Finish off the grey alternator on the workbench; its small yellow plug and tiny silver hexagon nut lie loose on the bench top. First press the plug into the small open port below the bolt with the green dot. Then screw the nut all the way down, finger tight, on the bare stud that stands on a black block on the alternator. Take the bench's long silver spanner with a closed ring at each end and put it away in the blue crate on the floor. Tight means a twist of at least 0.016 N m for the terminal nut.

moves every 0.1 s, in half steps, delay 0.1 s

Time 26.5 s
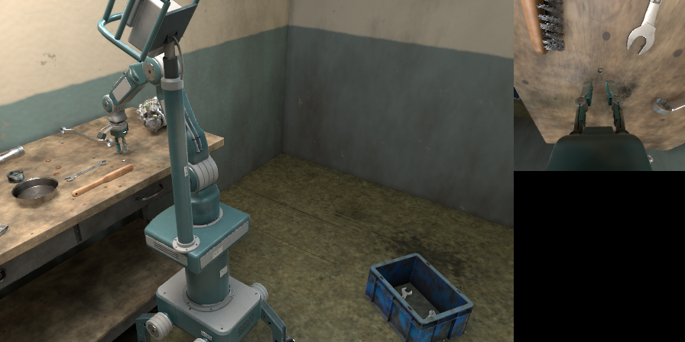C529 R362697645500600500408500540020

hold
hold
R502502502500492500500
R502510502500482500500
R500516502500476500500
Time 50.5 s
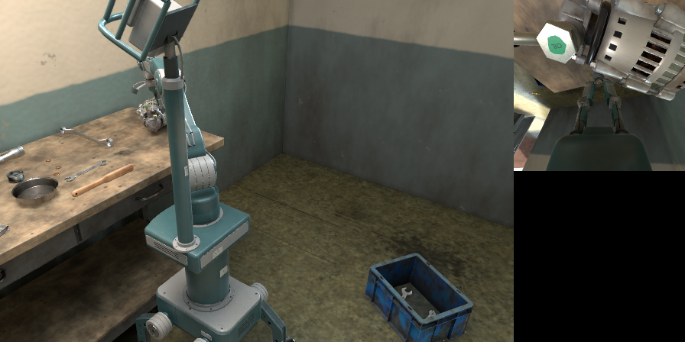C529 R389676720518598504438508578014

R502498498496474499500
R503496495513560503500
R503496495522606506500
R503496493522614506500
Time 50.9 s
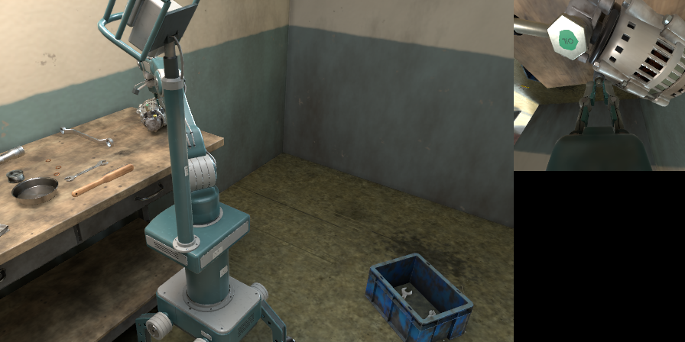C529 R389677720518598504442508581010

R501496494522616506500
R501496494522616506500
R499496494522614506500
R499496494521608504510
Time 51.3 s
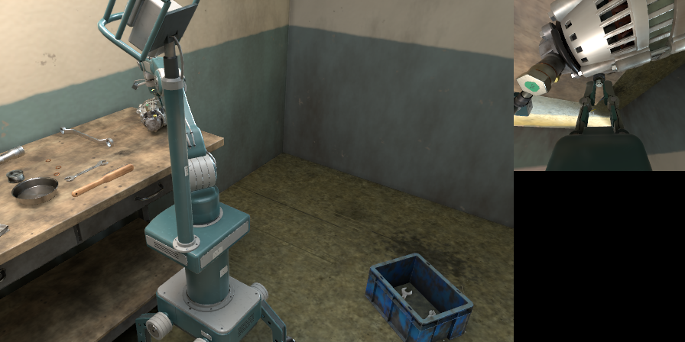C529 R389677719518598504523492597010

R499496496513562502504
R500496498500502500500
R502496498494470499500
R502496498494462499500
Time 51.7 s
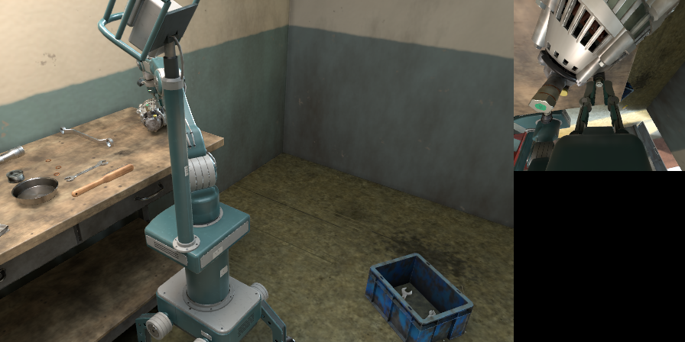C529 R389677719519598503549488586013

R502496500494462499500
R502496500494462499500
R502496500489442498500
R500496502483410495500
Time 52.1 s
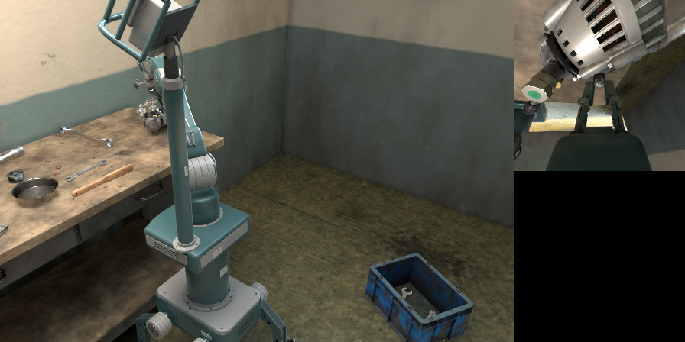C529 R389676719518598504524492597014

R500496502478392494500
R500498502478386494500
R500498502479384496500
R498498500477386497486
